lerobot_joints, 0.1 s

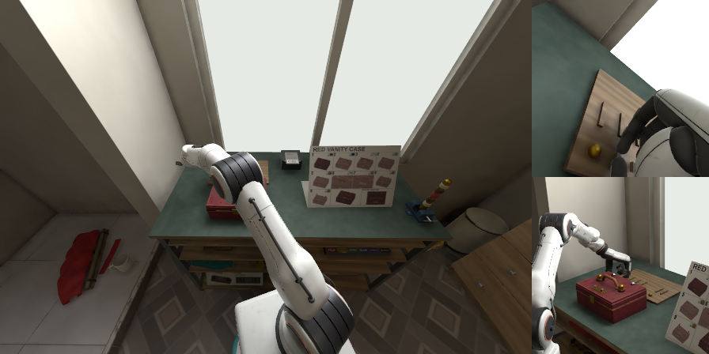R joints -21 48 69 -62 62 58, 798 152 20, -6 -15 -99, 85 -52 3, 0, tips 25 51 155, 26 81 157, 9 61 92, -14 58 82, -30 58 75. Torso joints 496. Base. Camera 23 133 708, 70 -22 -68, -30 -95 0
{"j1.pos": -21.0, "j2.pos": 48.1, "j3.pos": 69.3, "j4.pos": -62.4, "j5.pos": 61.9, "j6.pos": 58.2, "grip.pos": 0, "thumb_x.pos": 24.6, "thumb_y.pos": 51.5, "thumb_z.pos": 154.5, "index_x.pos": 26.0, "index_y.pos": 80.9, "index_z.pos": 157.0, "middle_x.pos": 9.1, "middle_y.pos": 61.3, "middle_z.pos": 91.9, "ring_x.pos": -13.7, "ring_y.pos": 58.0, "ring_z.pos": 82.4, "little_x.pos": -30.4, "little_y.pos": 58.2, "little_z.pos": 74.7, "t1.pos": 495.7, "forward.pos": 0.0, "left.pos": 0.0, "turn_left.pos": 0.0}

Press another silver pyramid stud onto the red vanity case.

{"j1.pos": -21.1, "j2.pos": 45.4, "j3.pos": 68.9, "j4.pos": -61.7, "j5.pos": 64.6, "j6.pos": 54.7, "grip.pos": 0, "thumb_x.pos": 25.2, "thumb_y.pos": 56.5, "thumb_z.pos": 152.5, "index_x.pos": 26.4, "index_y.pos": 76.4, "index_z.pos": 154.0, "middle_x.pos": 9.1, "middle_y.pos": 63.3, "middle_z.pos": 89.9, "ring_x.pos": -14.8, "ring_y.pos": 60.0, "ring_z.pos": 80.4, "little_x.pos": -30.2, "little_y.pos": 58.7, "little_z.pos": 73.0, "t1.pos": 495.8, "forward.pos": 0.0, "left.pos": 0.0, "turn_left.pos": 0.0}
